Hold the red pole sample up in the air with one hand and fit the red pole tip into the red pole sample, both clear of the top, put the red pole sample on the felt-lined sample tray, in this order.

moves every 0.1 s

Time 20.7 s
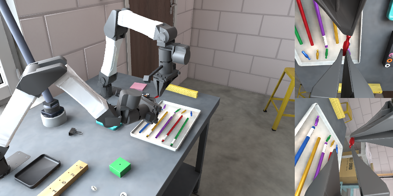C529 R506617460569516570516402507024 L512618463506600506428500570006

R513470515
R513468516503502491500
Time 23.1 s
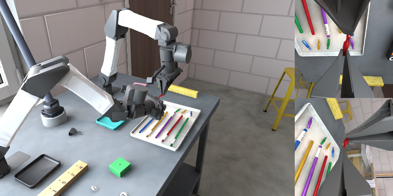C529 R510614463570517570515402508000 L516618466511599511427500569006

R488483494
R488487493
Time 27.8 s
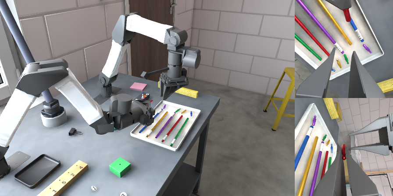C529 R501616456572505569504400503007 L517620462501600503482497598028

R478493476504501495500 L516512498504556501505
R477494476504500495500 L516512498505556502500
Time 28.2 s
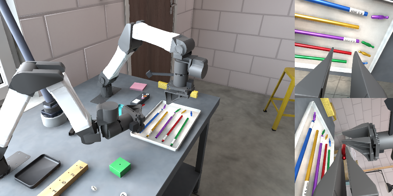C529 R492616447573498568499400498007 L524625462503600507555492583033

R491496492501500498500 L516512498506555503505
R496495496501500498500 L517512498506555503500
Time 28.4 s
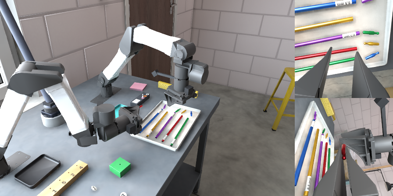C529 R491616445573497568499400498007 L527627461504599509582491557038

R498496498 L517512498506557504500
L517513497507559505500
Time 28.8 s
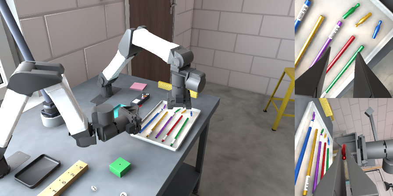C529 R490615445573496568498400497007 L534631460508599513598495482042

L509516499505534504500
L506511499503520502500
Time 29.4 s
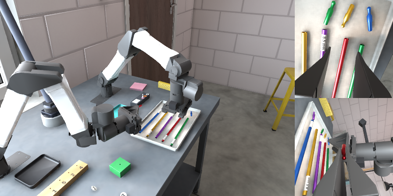C529 R490615445573496568498400497007 L536637460508599515587501450042

hold
L500505498500500499479
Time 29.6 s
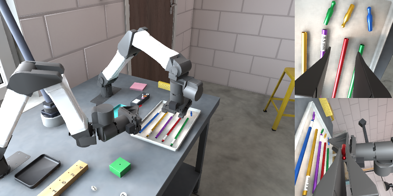C529 R490615445573496568498400497007 L536637460508599515587501450042

L498512496501500499500
L498516497
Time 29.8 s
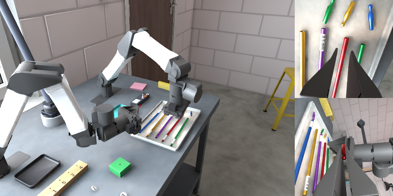C529 R490615445573496568498400497007 L536640459508598515587500450021

L499517498
L500515500
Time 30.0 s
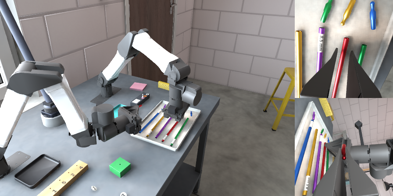C529 R490615445573496568498400497007 L536642458509598515587500450021

L500512501
L499508501
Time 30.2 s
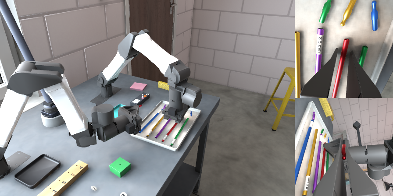C529 R490615445573496568498400497007 L536643458509598515587500451021

hold
L499506501501500500479
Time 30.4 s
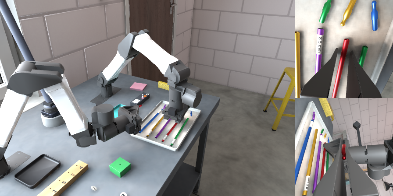C529 R490615445573496568498400497007 L536643458509598515587500450020

hold
hold
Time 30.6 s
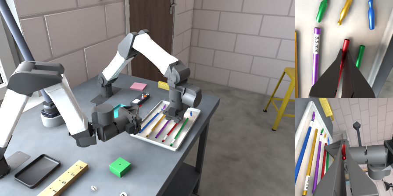C529 R490615445573496568498400497007 L536643458510598515587498450008

hold
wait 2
L497500503
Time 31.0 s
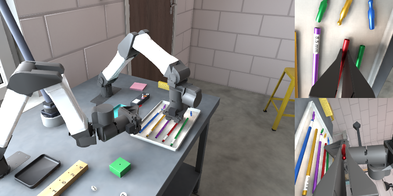C529 R490615445573496568498400497007 L537643458510598515587499450008

L497493503
L497481501
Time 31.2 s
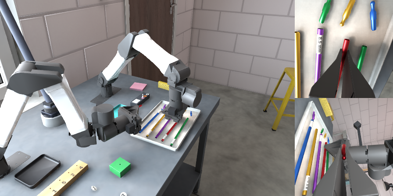C529 R490615445573496568498400497007 L536642459508598516587501451008

L500470500499498500500
L499465499497491499500
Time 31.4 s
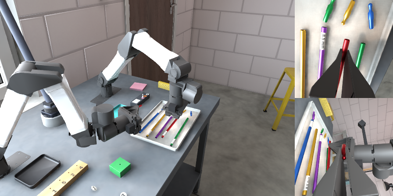C529 R490615445573496568498400497007 L536637459507598516588501452008

L495467499495481498500
L490473499494468497500
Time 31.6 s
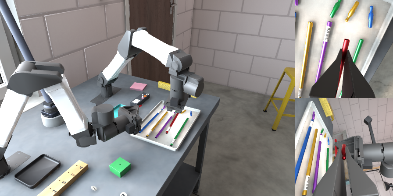C529 R490615445573496568498400497007 L534631459507599514594499466008

L485481500493456498500
L483487500493450499500
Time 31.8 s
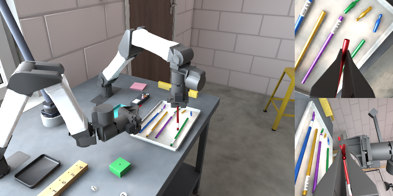C529 R490615445573496568498400497007 L531627459505599511600496498008

L482492500494447500500
L481493500495445501500
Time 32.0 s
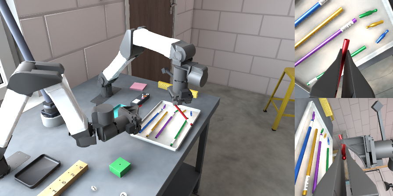C529 R490615445573496568498400497007 L528625459502600508594496534008

L480493500495443502500
L480493500496443503500
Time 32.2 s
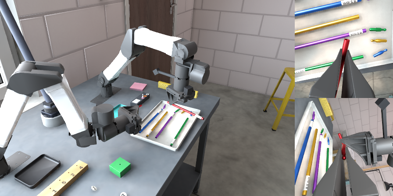C529 R490615445573496568498400497007 L524624459498600505574499567008

L480490500496445503500
L480488500497446503500
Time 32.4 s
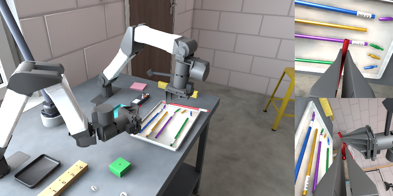C529 R490615445573496568498400497007 L520623459494600501544501590008

R500498499 L481487500498447503500
R503498502 L482488500498447504500
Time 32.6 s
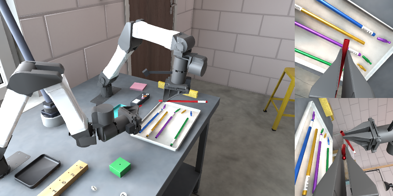C529 R490615445573497568498400497007 L516621459492600498509503600008

R507497506 L482489500498447505500
R513498510 L482490500499448506500
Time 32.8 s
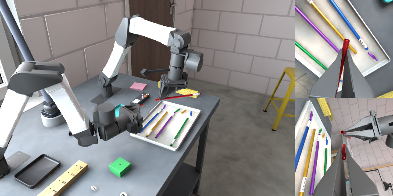C529 R492614446573496568497400497007 L513619459490599494473503596008

R515500514 L483491499499452506500
R512502514 L487493500500462505500
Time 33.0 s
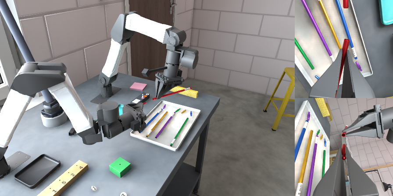C529 R495614449573495568497400497007 L510618459488599490444501583008

R508502510 L491494500500473504500
R504502506 L496496500499486502500
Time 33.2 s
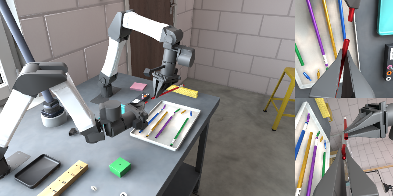C529 R496614451573495568497400497007 L508617459487599489432499573008

L499498500
hold
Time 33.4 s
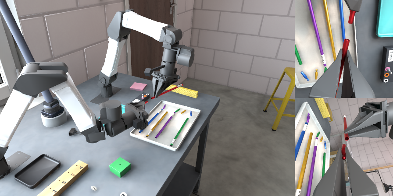C529 R496614451573495568497400497007 L508617459487598488431499572008

hold
R504497503499501500500
R507492506499502500500
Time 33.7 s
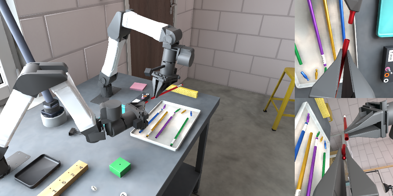C529 R496614451573495568497400497007 L508617459487598488431499572008

R507491507499503501500
R505492507499503501500
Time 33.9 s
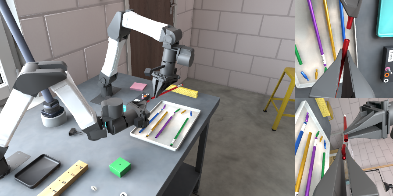C529 R498613453575497566498400498007 L508617459487598488431499572008

R503492505
hold
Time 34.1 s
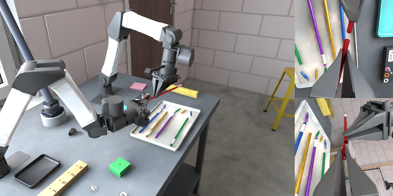C529 R498613454576498565499400499007 L508617459487598488431499572008

hold
hold
R501495501 L499499498500500499500
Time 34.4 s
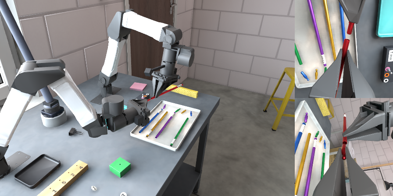C529 R498612454576498565499400499007 L508617459487598488431499572008

L497500497501502499500
L497500497500503499500
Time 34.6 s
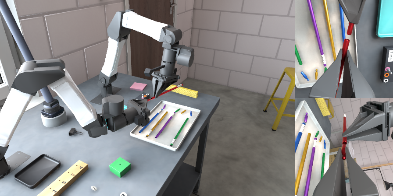C529 R498613454576498565499400499007 L507617459487599489432499573008

L496500495
L494500494500503500500
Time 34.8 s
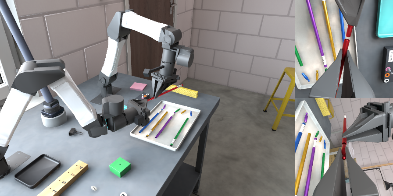C529 R498612454576498565499400499007 L507617458487599489433499574008

L493499494500503500500
hold
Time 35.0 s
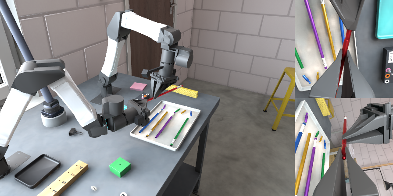C529 R498613454576498565499400499007 L506617457487599490434499575008

L497499496
hold
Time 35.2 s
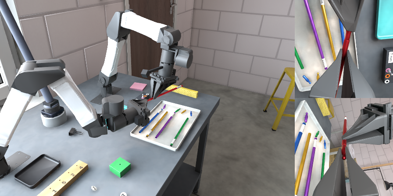C529 R498613454576498565499400499007 L506617457487599490434499575008

hold
R503494502500502497500 L489495492497502504500
R504494503501503497500 L481492487495503508500
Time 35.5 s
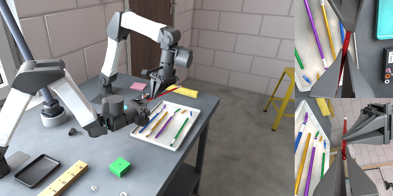C529 R499613454576498565499400499007 L505617456487599490435499576008

R506494504501503497500 L473489482492503511500
R507495506501503498500 L465488479491503515500
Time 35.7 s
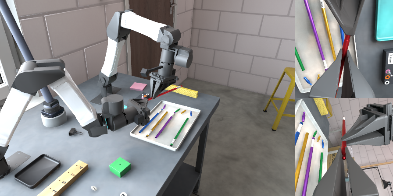C529 R499612454577497564498400498007 L504616455485598488435499576008

R509496507501503498500 L460486478490503517500
R510496508501504498500 L454483475489504520500
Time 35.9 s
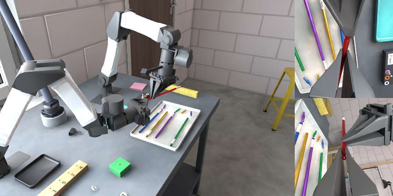C529 R499612454577497564497400498007 L504616455485598488435499576008

R510496508 L449482473487505522500
R509495507 L447479472487504523500
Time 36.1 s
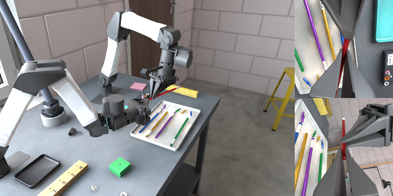C529 R500612455577497564497400498007 L504616455484598488435499576008

L446479472487504523500
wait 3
R507495506 L458484479490504517500
R506495505500502498500 L470490485493503512500
R504497504 L481495491496502507500
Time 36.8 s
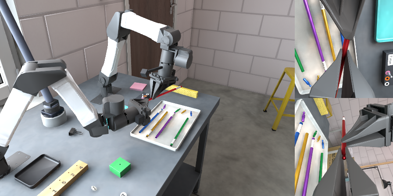C529 R500612454577497564497400498007 L504616455485598488435499576008

R503498503501501498500 L491498497498501503500
R502498503501500499500 L498500501500501500500
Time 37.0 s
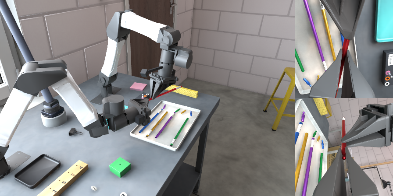C529 R500612454577496564497400498007 L505617455486598488435500576008

R501498502 L503502504502500498500
R501498502 L507502507503500496500
L509503508504500495500
L508503507
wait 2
L504501504502501497500
R502497502500500499523 L500500501501501499500
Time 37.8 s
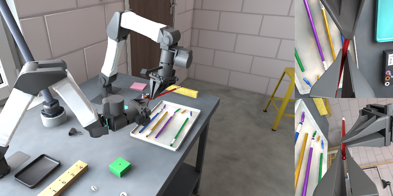C529 R500612454577496564497400498007 L505617456486598488435500576008

L500501502
hold
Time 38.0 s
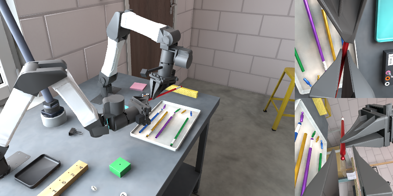C529 R500612454577496564496400498030 L505617455486598488435500576008

L501501503
R499500501
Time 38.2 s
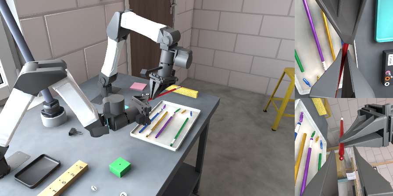C529 R500611454577496564496400498030 L504617456486598488435499576008

R495499498
R489499492 L502500502
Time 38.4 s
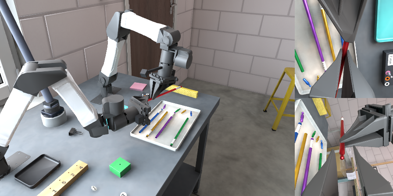C529 R499612454577496564496400498030 L504617456486598488435499576008

R478498485 L503501500
R471496475 L505503495501499498500
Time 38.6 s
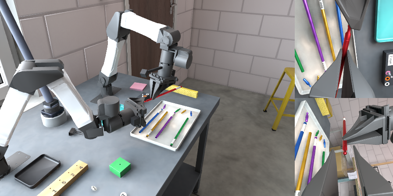C529 R494612450577497564497400498030 L505617455486598488435500576008

R466493469 L510509486501495498500
R466492470 L516516476502491498500
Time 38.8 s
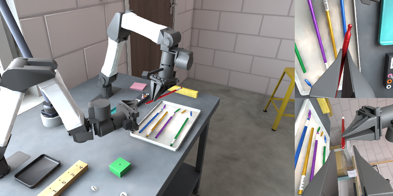C529 R488612444577496564497400498030 L506619452487598488432500573008

R472493477 L523523466502488499500
R480495484 L526525459501486499500
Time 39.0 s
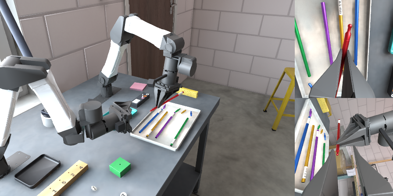C529 R483611440577496564496400498030 L511623445488599488426499567008

R489497492 L526525458500486499500
L524523460500486499500
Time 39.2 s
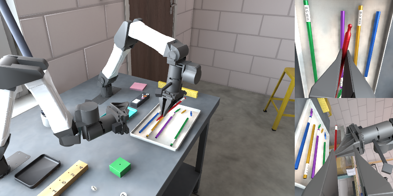C529 R481611439577496564496400498030 L516628437490599486420500559008

L520523467500488500500
L515523474500491500500
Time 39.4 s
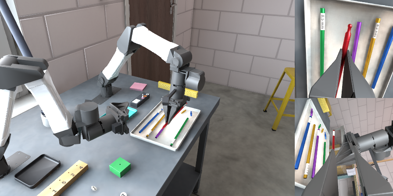C529 R481611439577496564497400498030 L520632431491599485415500553008

L509519485500495500500
L504513492
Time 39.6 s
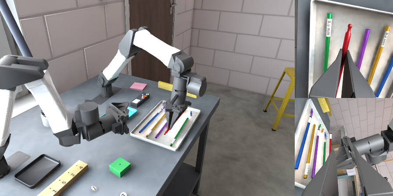C529 R481611439577496564497400498030 L521636428491598485414500550008

hold
hold
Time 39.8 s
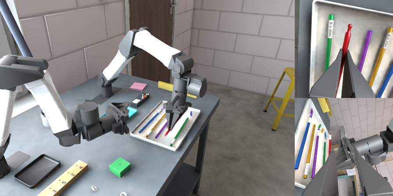C529 R481611439577496564497400498030 L521636428492598485414501550008

hold
L498504499500500500500
L496506499499501500500
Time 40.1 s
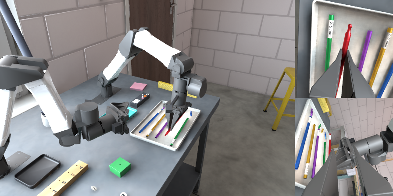C529 R481611439577496564497400498030 L521636428492598484414501551008

L495510500499502500500
L495511500
